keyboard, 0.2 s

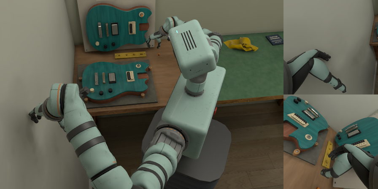R 95 1108 1334, -1 100 0, -99 -1 17, 42, tips 12 12 104, 18 66 105, 4 67 106. L -257 679 457, 0 100 0, 92 0 -39, 81, tips 13 10 103, 18 -89 104, 4 -90 105. Base. Camera 1223, 1 76 65, 100 -2 0

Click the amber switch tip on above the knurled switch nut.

R> d31 f9 w30 k1 e2
